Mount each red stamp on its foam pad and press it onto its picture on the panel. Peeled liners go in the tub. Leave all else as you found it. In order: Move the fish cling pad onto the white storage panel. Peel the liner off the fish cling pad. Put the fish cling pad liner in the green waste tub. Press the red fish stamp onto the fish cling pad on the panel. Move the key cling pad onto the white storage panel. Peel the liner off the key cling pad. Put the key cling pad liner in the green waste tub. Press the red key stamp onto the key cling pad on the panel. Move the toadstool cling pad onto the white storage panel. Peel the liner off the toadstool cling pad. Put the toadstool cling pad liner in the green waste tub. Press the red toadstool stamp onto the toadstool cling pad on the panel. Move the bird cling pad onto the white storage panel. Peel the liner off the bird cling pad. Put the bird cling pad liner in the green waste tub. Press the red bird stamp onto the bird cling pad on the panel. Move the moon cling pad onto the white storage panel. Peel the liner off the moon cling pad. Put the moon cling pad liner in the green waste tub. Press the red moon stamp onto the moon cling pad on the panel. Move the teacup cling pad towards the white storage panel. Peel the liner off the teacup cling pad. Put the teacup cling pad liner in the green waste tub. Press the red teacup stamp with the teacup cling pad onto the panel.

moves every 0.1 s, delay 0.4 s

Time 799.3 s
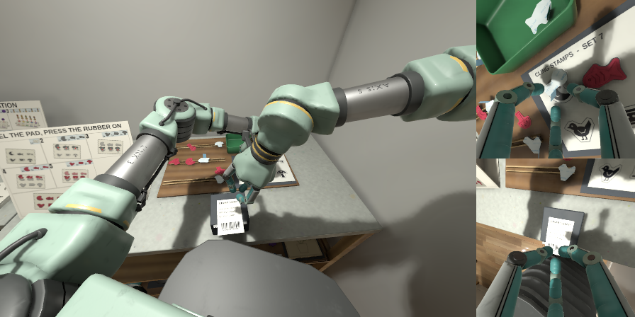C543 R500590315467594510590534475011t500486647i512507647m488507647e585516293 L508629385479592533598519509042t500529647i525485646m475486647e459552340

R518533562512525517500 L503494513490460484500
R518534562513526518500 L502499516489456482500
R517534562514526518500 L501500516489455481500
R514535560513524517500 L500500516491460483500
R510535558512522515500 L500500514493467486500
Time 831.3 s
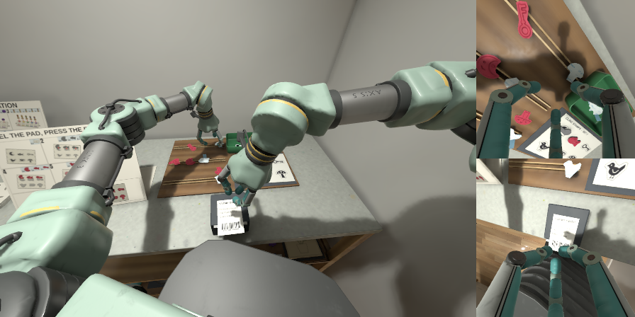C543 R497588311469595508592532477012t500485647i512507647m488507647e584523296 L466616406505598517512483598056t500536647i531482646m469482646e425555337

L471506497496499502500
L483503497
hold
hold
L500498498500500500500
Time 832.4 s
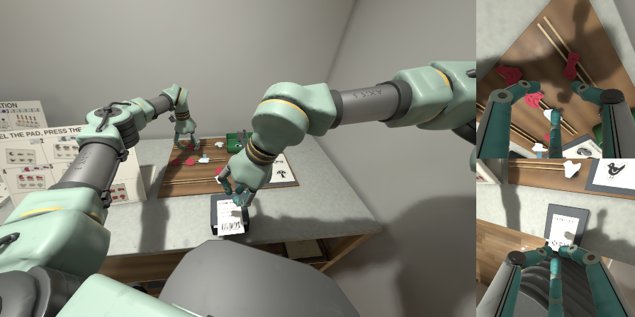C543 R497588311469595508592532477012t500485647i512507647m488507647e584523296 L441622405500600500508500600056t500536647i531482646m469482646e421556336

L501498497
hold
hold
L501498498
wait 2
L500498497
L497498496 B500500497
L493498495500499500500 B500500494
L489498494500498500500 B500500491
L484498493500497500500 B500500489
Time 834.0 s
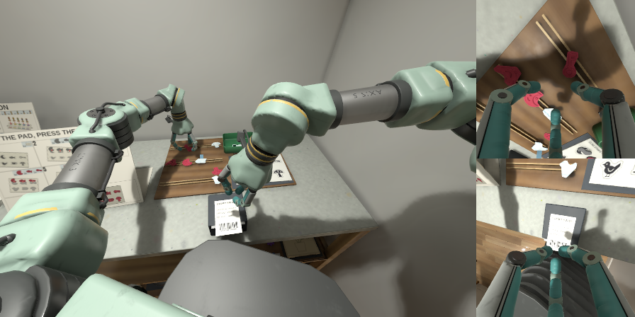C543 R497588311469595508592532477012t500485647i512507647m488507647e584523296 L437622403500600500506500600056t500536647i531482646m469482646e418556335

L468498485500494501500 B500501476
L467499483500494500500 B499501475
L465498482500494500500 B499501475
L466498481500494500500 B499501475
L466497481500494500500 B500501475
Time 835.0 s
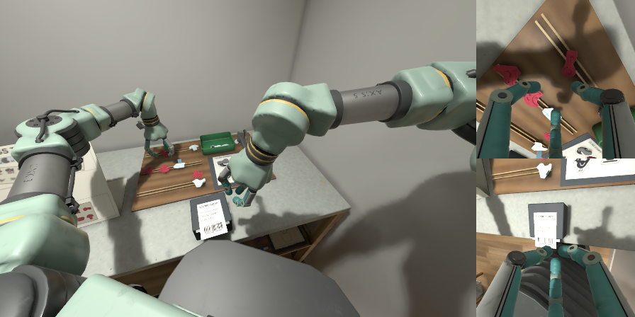C543 R497588311469595508592532477012t500485647i512507647m488507647e584523297 L412622392500600500491500600056t500536647i531482646m469482646e395555323

L480498485500496500500 B499500484
L484498487500497500500 B499500486
L487498489500497500500 B500501489
L490499492 B500501493
B500500496
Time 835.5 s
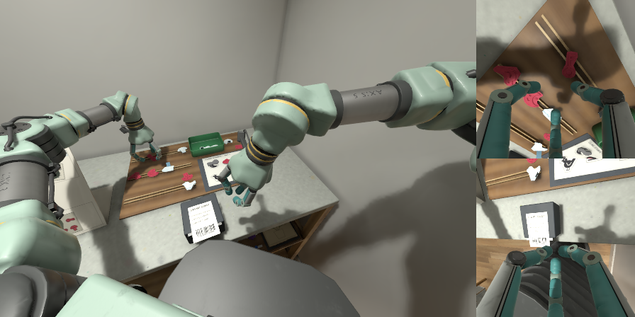C543 R497588311469595508592532477012t500485647i512507647m488507647e585523296 L400622385500600500483500599056t500536647i531482646m469482646e386555316

L497499497
hold
hold
hold
hold
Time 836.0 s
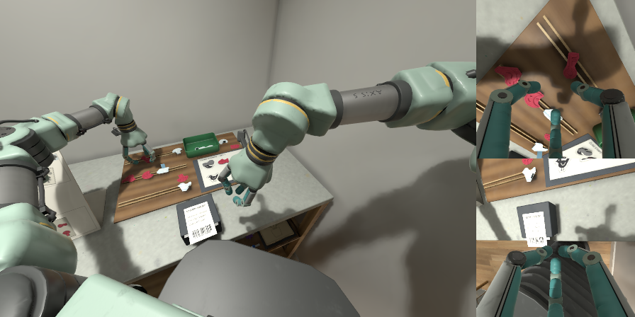C543 R498588311469595508592532477012t500485647i512507647m488507647e585523296 L395622382500600500480500598056t500536647i531482646m469482646e383556312

hold
Le504495503
Le504491503
Le505487504
Le506485505
Le506485504
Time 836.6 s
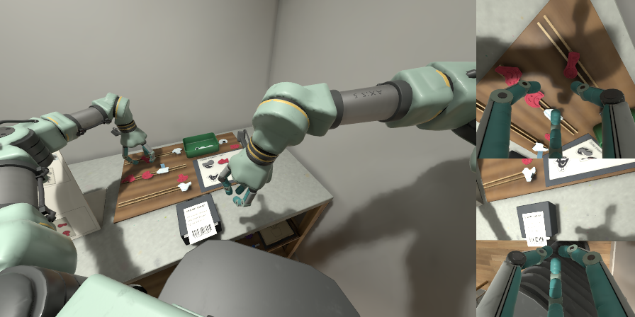C543 R497588311469595508592532477012t500485647i512507647m488507647e585523296 L395622382500600500480500598056t500536647i531482646m469482646e383556312

Le507484505
Le507486505
L501498498e508486506
Le508487506
hold
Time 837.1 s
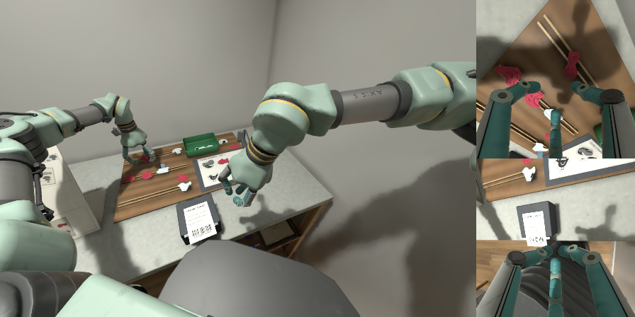C543 R497588311469595508592532477012t500485647i512507647m488507647e585523296 L395622382500600500481500598056t500536647i531482646m469482646e383551313

hold
hold
hold
L498499504504499502500t500494500i495503500m505503500
L495501511509499503500t500488500i490506500m510506500e497509499
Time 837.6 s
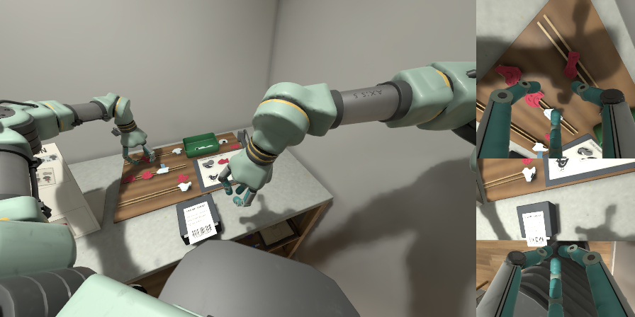C543 R497588311469595508592532477012t500485647i512507647m488507647e585523296 L395622382500600500480500598056t500536647i531482646m469482646e385545314

L492506517516497506500t500488500i490506500m510506500e490515492
L491510519522497508500t500498500i498501500m502501500e484521487
L493516514522496508500t500495498i494503498m506503498e484520486
L497519508519497506500t500497500i497501500m503502500e488515489
L500518502512498504500t500497499i497502499m503502499e494510494
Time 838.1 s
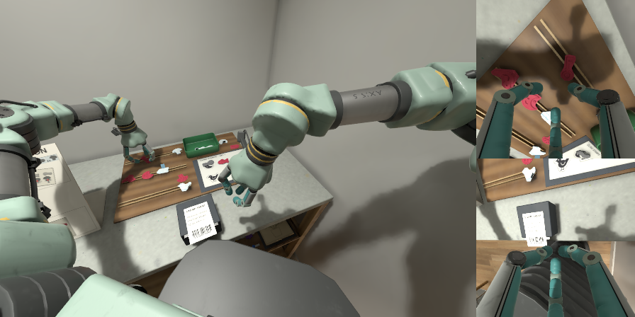C543 R497588311469595508592532477012t500485647i512507647m488507647e585523296 L394622385498600506480494598042t500528647i525485647m474485647e385545314

L501514500t500496499i495503498m505503498
L501508499t500496501i497502501m503502501
Lt500497501i498501501m502501501
Lt500497501i499501502m501501502
Lt500495500i497502500m504502500
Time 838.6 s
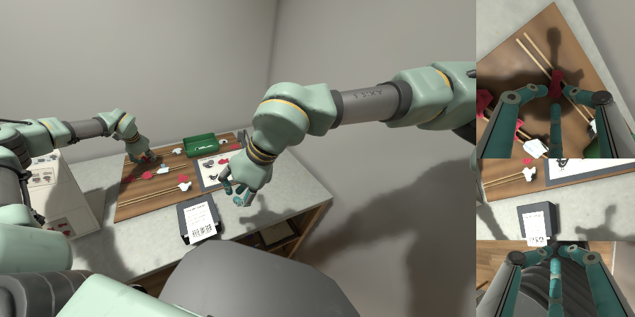C543 R498588311469595508592532477012t500485647i512507647m488507647e585523296 L392630391488595530477468592029t500522646i520488646m480489646e379551308

Lt500495500i496502500
Lt500495500i496503500m504502500
Lt500495500i496502500m504502500
Lt500495500i495503500m504502500
Lt500500499i495503500m505503500
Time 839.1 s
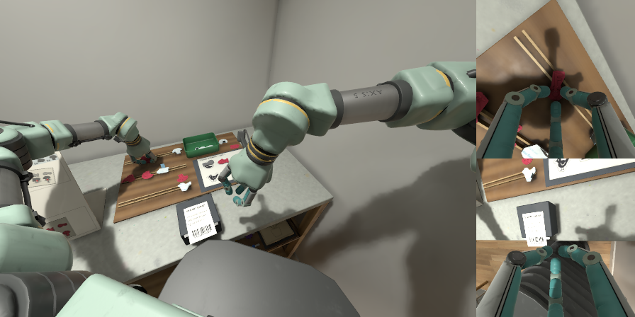C543 R497588311469595508592532477012t500485647i512507647m488507647e585523296 L392631391488594531477467592019t500516647i516491647m484491647e379552308

L500500499t500498499i498501499m502501499
Lt500494497i494503496m506503496
Lt500491496i490505494m510505494
Lt500491496i487507493m513507493
hold
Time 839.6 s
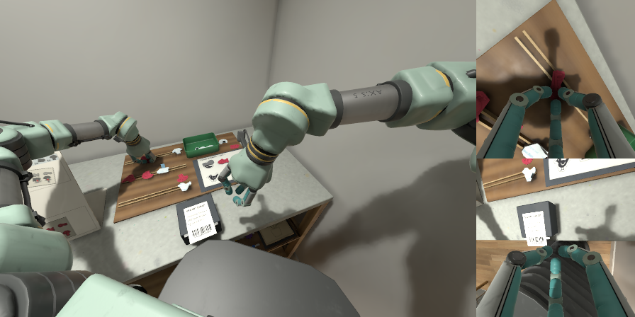C542 R497588311469595508592532477012t500485647i512507647m488507647e585523296 L391631391488594531477467592014t500513647i513493648m487493648e379552308

Li494504496m506504496
hold
Lt500500503i500500503m500500503
hold
Lt500499502
Lt500498501i496503500m504503500
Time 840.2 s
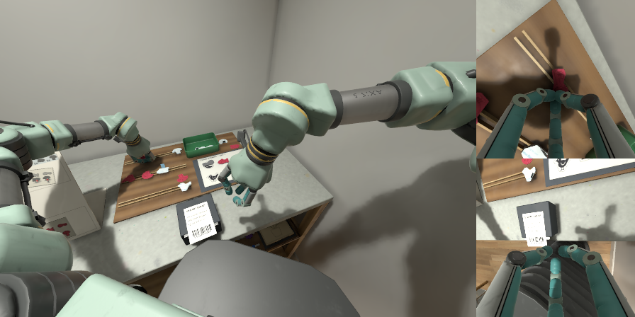C543 R497588311469595508592532477012t500485647i512507647m488507647e585523296 L391631391488594531477467592000t500506644i507496644m493496644e379552308

L500499499t500498499i496503498m504503498
Lt500494497i491506495m509506495
Lt500490495i487508492m513508492
L501499499t500490495i487508492m513508492
hold
Lt500491495i488508492m512508492
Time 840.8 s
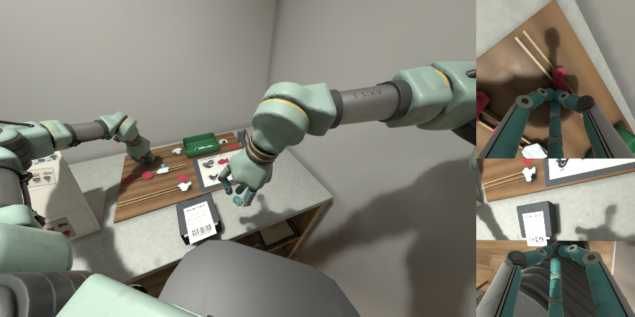C542 R497588311469595508592532477012t500485647i512507647m488507647e585523296 L391631391488594531477467592000t500505647i507495648m493495648e379552308

L500496499499499499500t500496496i493505494m508505494
L500491499497498498500t500509499i504498498m496498498
L499486502491494495500t500521501i515492500m485492500
L500484503484490492500t500518500i517490501m483490501
L500484506479487489500t500515500
L502485506478487489500
L503487505483490491500t500503500i503499500
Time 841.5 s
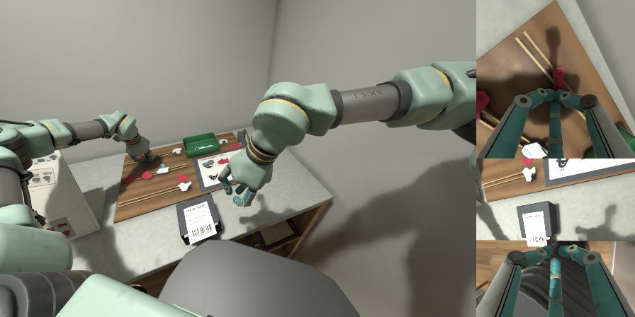C543 R497588311469595508592532477012t500485647i512507647m488507647e585523296 L391630391489595529476469592002t500509645i508495645m492495646e379552308

hold
Lm500501500
hold
hold
hold
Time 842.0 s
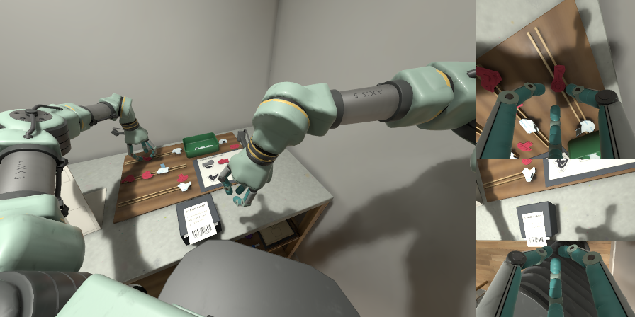C543 R497588311469595508592532477012t500485647i512507647m488507647e585523296 L391625392500600502459498591039t500527646i524486647m477486647e392550321

hold
L500502501500497501500i498501500m503501500
L498506503500495501500t500496501i496502500m504502500
L497511503500494501500
L498513502500495500500t500500501i499501499m502501499
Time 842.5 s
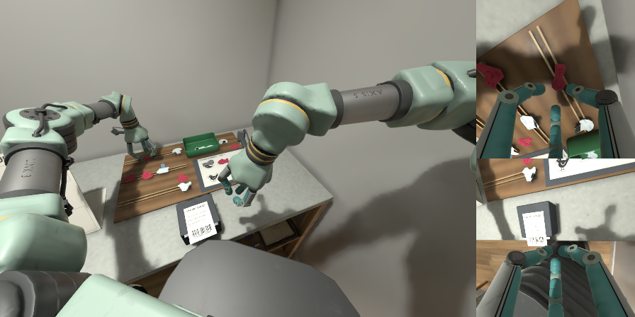C543 R497588311469595508592532477012t500485647i512507647m488507647e585523296 L392624392500600500458500591039t500527646i524486647m477487647e395551323

L499512500t500496498i494504497m506504497
L500509499t500499500i499501500m500500499
Lt500498500i500500501
hold
Lm498499501
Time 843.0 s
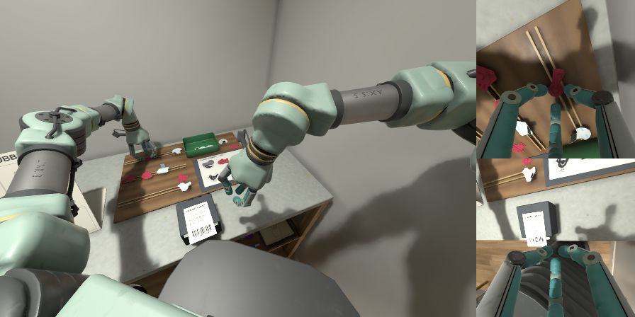C543 R497588311469595508592532477012t500485647i512507647m488507647e585523296 L390628394500600500452500588032t500525647i520488646m480489647e397553324

Lt500495500i496502500m502501501
Lt500494500m503502501
Li495503500m504502500
Lt500494500i495503500m505503500
Lt500499500i499500500m505503500
Lt500498499i498501499m501501499
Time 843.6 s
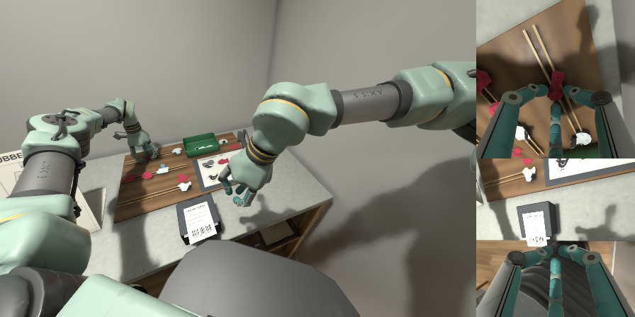C543 R497588311469595508592532477012t500485647i512507647m488507647e585523296 L390631394500600500452500588029t500522647i519489647m480489646e398555325

Lt500496498i494504497m504503497
Lt500492497i491506496m508504496
Li491506496m508504496
Lt500494497i491505495m509504496
Li490506495m510505495
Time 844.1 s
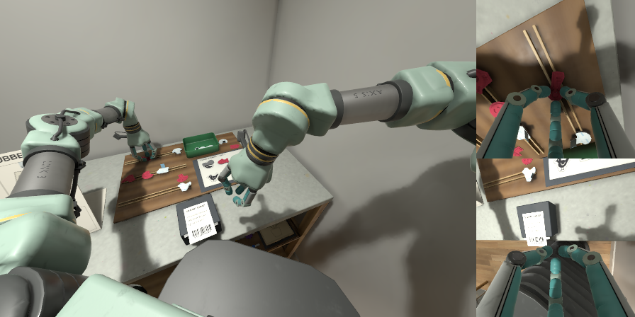C543 R497588311469595508592532477012t500485647i512507647m488507647e585523296 L390630394500600500452500588019t500517647i515491647m485491647e398555325

Lt500493496i489506494
Lm511506495
Lt500493497
hold
L501495498
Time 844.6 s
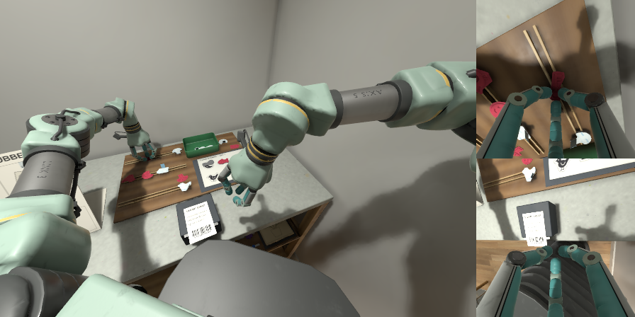C543 R497588311469595508592532477012t500485647i512507647m488507647e585523296 L390630394500600500452500588014t500513646i513492646m486492646e398555325

L501488498500499501500
L504477498500498501500
L508466498500496500500t500495498i493505496m508503496
L520463497500494500500
L536467496500492500500
